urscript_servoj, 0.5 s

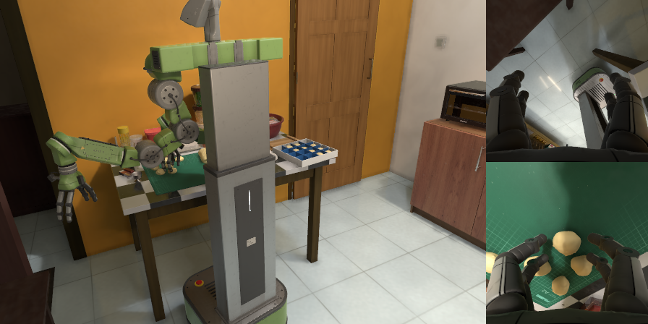R joints -34 15 22 70 130 135 35, 473 70 39, 0 0 -100, -63 78 0, 62, tips 19 -38 147, 18 40 147, -18 41 147, -18 -40 147. L joints 87 -20 74 62 67 -157 114, 103 589 137, 0 0 -100, 69 -72 0, 126, tips 18 74 147, 18 -74 147, -18 -74 147, -18 74 147. Torso joints 690. Base. Camera -1162 665 754, 77 -50 -39, -56 -83 -4
servoj([-0.5964, 0.2535, 0.3862, 1.2175, 2.2608, 2.3606, 0.6087]) # right
rq_move(129) # right
set_thumb([0.019, -0.038, 0.147]) # right
set_index([0.018, 0.040, 0.147]) # right
set_middle([-0.018, 0.041, 0.147]) # right
set_ring([-0.018, -0.040, 0.147]) # right
servoj([1.5138, -0.3487, 1.2892, 1.0860, 1.1758, -2.7315, 1.9972]) # left
rq_move(0) # left
set_thumb([0.018, 0.074, 0.147]) # left
set_index([0.018, -0.074, 0.147]) # left
set_middle([-0.018, -0.074, 0.147]) # left
set_ring([-0.018, 0.074, 0.147]) # left
set_torso([0.690])
set_base([0.000, 0.000, 0.0000])

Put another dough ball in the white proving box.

servoj([-0.5964, 0.2655, 0.3298, 1.2088, 2.3252, 2.2646, 0.6726]) # right
rq_move(191) # right
set_thumb([0.019, -0.023, 0.147]) # right
set_index([0.018, 0.027, 0.147]) # right
set_middle([-0.018, 0.024, 0.147]) # right
set_ring([-0.018, -0.023, 0.147]) # right
